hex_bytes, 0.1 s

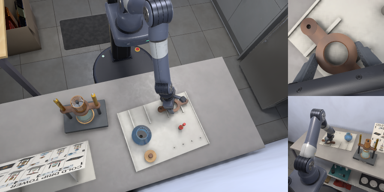R 260 1074 384, 40 91 -7, -16 0 -99, 79. Base. Camera 1103, 8 92 37, 100 -9 0

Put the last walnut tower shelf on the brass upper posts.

84E80474F8008008005FD800800800
